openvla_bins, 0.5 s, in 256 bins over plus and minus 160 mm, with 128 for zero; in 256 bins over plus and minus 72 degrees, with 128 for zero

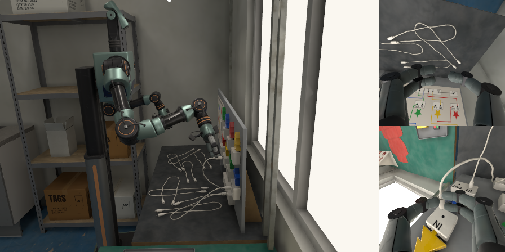R 112 131 1121, 30 89 -35, 5 35 94, 5, tips 0 -13 130, 12 8 131, -12 11 131. L -131 11 1903, 40 87 29, -12 -27 96, 21, tips 0 20 129, 12 -19 131, -12 -19 131. Base. Camera 740, -3 -96 -27

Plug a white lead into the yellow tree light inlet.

148 126 128 128 128 128 0 128 128 128 128 128 128 128 128 128 128 128 128 128 128 128 43 128 128 128 128 128 128 128 128 128 128 128 128
